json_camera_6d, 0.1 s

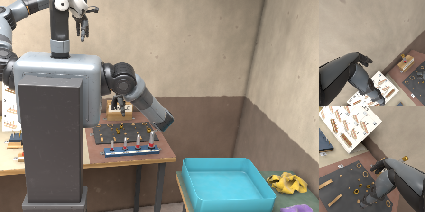R -231 26 1800, -9 92 38, -58 -36 74, 89, tips 17 -8 123, 28 96 125, 6 99 124, -13 40 66. L -395 -361 1650, -9 92 38, 11 39 -92, 96, tips 17 13 122, 29 -106 123, 6 -107 125, -18 -107 121. Camera 875, 9 -92 -38
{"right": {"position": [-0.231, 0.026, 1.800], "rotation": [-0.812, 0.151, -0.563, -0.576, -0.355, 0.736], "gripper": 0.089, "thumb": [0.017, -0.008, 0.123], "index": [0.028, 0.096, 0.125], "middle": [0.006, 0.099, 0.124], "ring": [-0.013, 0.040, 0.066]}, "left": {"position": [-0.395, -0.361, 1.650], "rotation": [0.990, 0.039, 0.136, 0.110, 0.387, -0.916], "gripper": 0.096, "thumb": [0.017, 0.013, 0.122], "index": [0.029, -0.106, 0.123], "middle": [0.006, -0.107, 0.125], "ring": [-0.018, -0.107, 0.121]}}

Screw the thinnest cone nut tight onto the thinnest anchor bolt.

{"right": {"position": [-0.235, 0.038, 1.811], "rotation": [-0.885, 0.099, -0.456, -0.458, -0.373, 0.807], "gripper": 0.069, "thumb": [0.017, 0.004, 0.123], "index": [0.027, 0.085, 0.125], "middle": [0.006, 0.087, 0.124], "ring": [-0.013, 0.041, 0.066]}, "left": {"position": [-0.395, -0.361, 1.650], "rotation": [0.990, 0.039, 0.135, 0.110, 0.387, -0.916], "gripper": 0.096, "thumb": [0.017, 0.013, 0.122], "index": [0.029, -0.106, 0.123], "middle": [0.006, -0.107, 0.125], "ring": [-0.018, -0.107, 0.121]}}
